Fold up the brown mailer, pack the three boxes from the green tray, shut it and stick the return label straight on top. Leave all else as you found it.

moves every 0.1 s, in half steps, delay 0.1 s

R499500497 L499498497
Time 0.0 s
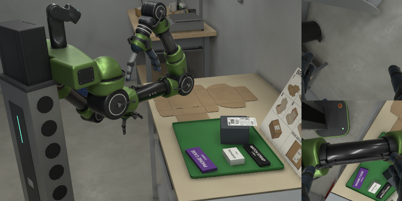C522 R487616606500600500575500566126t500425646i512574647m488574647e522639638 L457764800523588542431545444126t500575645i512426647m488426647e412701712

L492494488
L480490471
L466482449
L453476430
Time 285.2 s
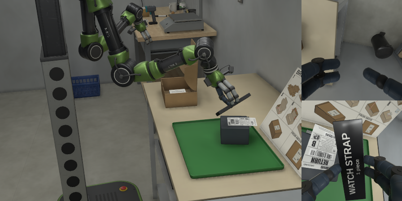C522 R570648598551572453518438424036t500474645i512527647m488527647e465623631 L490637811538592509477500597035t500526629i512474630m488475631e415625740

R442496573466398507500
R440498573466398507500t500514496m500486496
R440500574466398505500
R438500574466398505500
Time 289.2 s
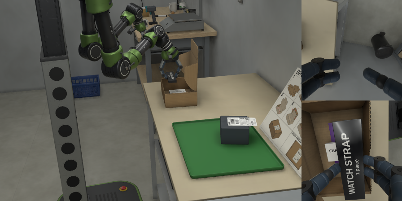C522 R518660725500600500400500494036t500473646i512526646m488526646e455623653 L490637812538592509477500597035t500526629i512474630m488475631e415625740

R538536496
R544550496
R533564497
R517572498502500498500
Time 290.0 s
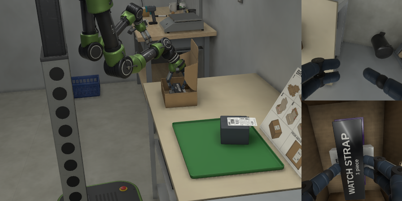C522 R527678725500600500400500494036t500473646i512526646m488526646e458623654 L490637812538592509477500597035t500526629i512474630m488475631e415625740

hold
hold
R500498498
hold
hold
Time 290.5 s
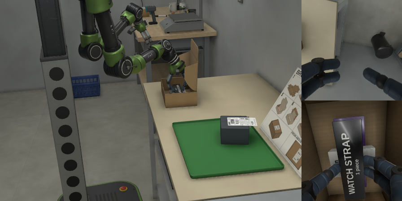C522 R527679725501600500400501494036t500473646i512526646m488526646e458623654 L490637812538592509477500597035t500526629i512474630m488475631e415625740

hold
Rt500514496i500490497m500489497
Rt500506499i500495499m500495499
Rt500499500i500501500m500501500
R498500500t500498500i500502500m500502500
Rt500497500i500502500m500503500
Rt500496500i500503500m500503500
R498500498t500493500i500505500m500506500
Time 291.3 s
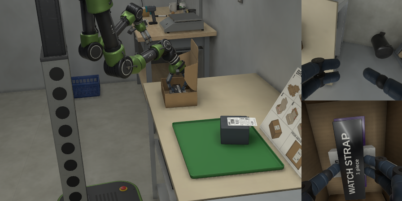C522 R527679725501600500400501494041t500471646i512529646m488529647e458623654 L490637812538592509477500597035t500526629i512474630m488475631e415625740

Rt500493500i500504500m500506500
Rm500505500
Rt500497499m500504500
Rt500500499
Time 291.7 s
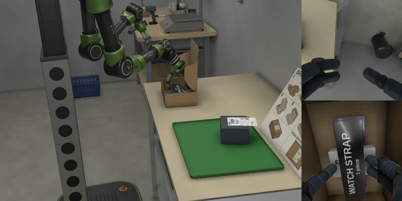C522 R527679725500600500400500494052t500464646i512533646m488534646e458623654 L490637812538592509477500597035t500526629i512474630m488475631e415625740

Rt500502500
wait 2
Rm500500501
Ri500502501
Ri500501501
Rm500499500
Rt500502500i500498500m500498500 Lt500502500i500499500m500498500
R498486498 L507494479494496488500t500507500i500494500m500494500
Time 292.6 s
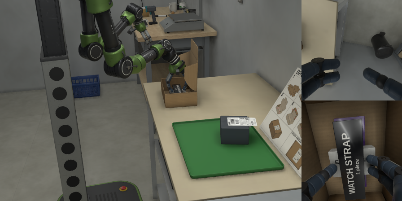C522 R527679725500600500400500494052t500465646i512534647m488536647e458623654 L490637812538592509477500597035t500526629i512474630m488475631e415625740

R497466497t500508499i500494499m500494499 L521490452485488474500m500494500
R489440487505500495500t500513497i500489498m500489498 L537484418473480457500i500496500
R475426474515502489500t500499500i500499500m500498500 L548482396460470444500
R454436450527504482500t500495501i500503501 L554478379448464439500
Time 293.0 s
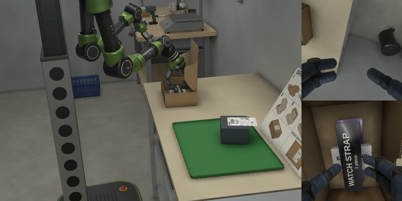C522 R526672725502600502400502494035t500475644i512526646m488528646e457623653 L495635803553585504470515594047t500533629i512469631m488469631e411625737

R436460430539508472500i500505501 L558476372442460442500
R425482415545508465500 L563476369438458449500
R422496412549508464500 L565476367436458457500
R434524428542506469500 L567478368434456464500
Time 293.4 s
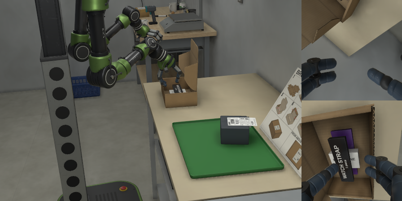C522 R516665713520595524402520501045t500468645i512530647m488531647e442625632 L507630780579561495461557572047t500533629i512469631m488468631e401623733

R452558448532504479500 L567478368432454472500
R473574473517502488500 L569478370432454482500
R488570489 L572478373434454491500
R497546497502500498500 L584480384441458499500
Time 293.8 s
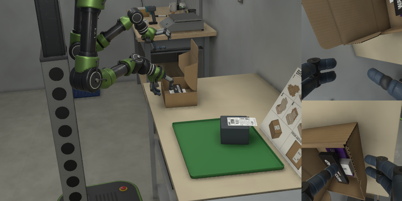C522 R508674705532586540405531508046t500468645i512531647m488531647e429621611 L519626757589545499457585531047t500533629i512469631m488468631e400623740

L595482399452464501500
L608486424469478503500
L619490445
L614494467494498501500
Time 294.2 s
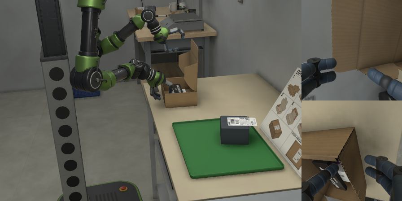C522 R508678705532586541405531508046t500468645i512531647m488531647e429621611 L537623740588546506454589498047t500533629i512469631m488468631e419625744

R498500500 L597496479
L562498490
L530498496
hold
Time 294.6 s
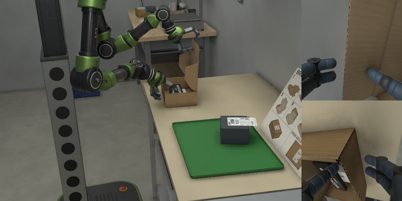C522 R508678704532586540405531508046t500468645i512531647m488531647e429621611 L553623737588547505453588497047t500533629i512469631m488468631e437624742

Lt500500501
hold
hold
hold
hold
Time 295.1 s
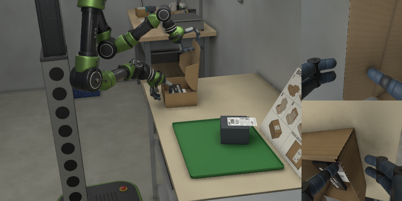C522 R508678704532586541405531508046t500468645i512531647m488531647e429621611 L554623737588547505453588497047t500533630i512469631m488468631e438624742

R500500500 L498498500
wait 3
Rt500505500i500495500m500495500
hold
Rt500505500i500495500m500495500
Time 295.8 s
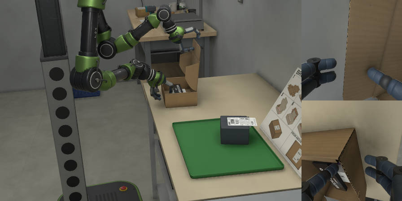C522 R508678704532586541405531508044t500469645i512530647m488530647e429621611 L554623737588547505453588497048t500533630i512469631m488468631e438624742

Rt500505500i500495500m500495500 Lt500499499
Rt500505500i500495500m500495500
Rt500505500i500495500m500495500
Rt500505500i500495500m500495500
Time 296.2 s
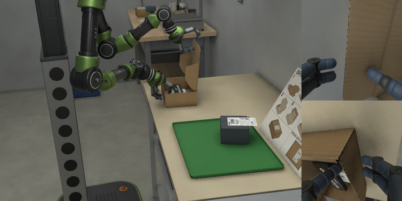C522 R508678704532586541405531508031t500476645i512523647m488524647e429621611 L554623737588547505453588497047t500533629i512469631m488468631e438624742

Rt500505500i500495500m500495500
Rt500505500i500495500m500495500 Lt500501500
Rt500505500i500495500m500495500
Rt500505500i500495500m500495500
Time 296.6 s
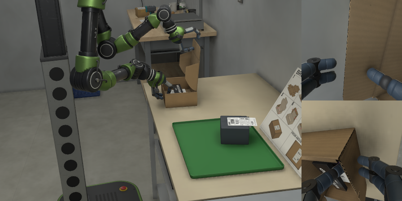C522 R508678704532586541405531508019t500482645i512518647m488518647e429621611 L554623737588547505453588497047t500532629i512469631m488468631e438624742

Rt500505500i500495500m500495500
Rt500505500i500495500m500495500
Rt500505500i500495500m500495500
Rt500505500i500499500m500494500
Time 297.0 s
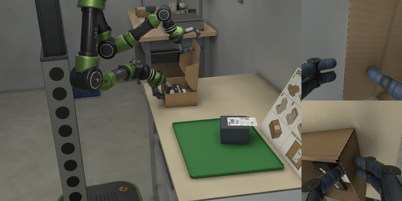C522 R508678704532586541405531508008t500488645i512512647m488513647e429621611 L554623737588547505453588497047t500533629i512469631m488468631e438624742

Rt500505500m500494500
Rt500505498i500495498m500495498
Rt500513493i500488495m500489494
Rt500520488i500482492m500482491
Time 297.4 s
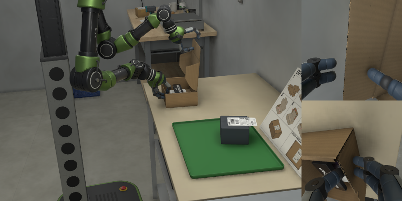C522 R508678704532586541405531508001t500492646i512510647m488510647e429621611 L554623737588547505453588497047t500533629i512469631m488468631e438624742

Rt500521487i500483492m500482490
Ri500483492m500482491
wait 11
R498496500
hold
hold
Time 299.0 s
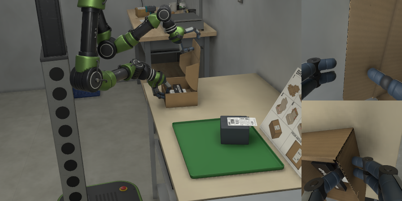C522 R508678705532586540405531508000t500493645i512508646m488508646e429621611 L554623737588547505453588497047t500533629i512469631m488468631e438624742

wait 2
R496502499
R496504499
R498506500
R498508498
R498510498
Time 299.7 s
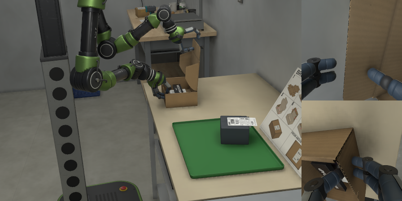C522 R508679705532586541405531508000t500493644i512508646m488508646e429621611 L554623737588547505453588497047t500533629i512469631m488468631e438623742

hold
hold
Ri500485494 L500510502
L498520502
